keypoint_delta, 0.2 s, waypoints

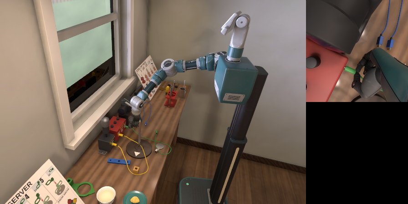R -106 965 1192, -33 81 -48, 29 57 77, 0, tips 17 38 106, 19 54 108, 7 44 65, -10 42 58, -22 41 52. Base. Camera 1006, 3 52 85, 100 -6 0

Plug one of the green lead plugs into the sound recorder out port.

R498499501498497496501504504t501493501i499509500m500499505r500498507l501499504 B500500500
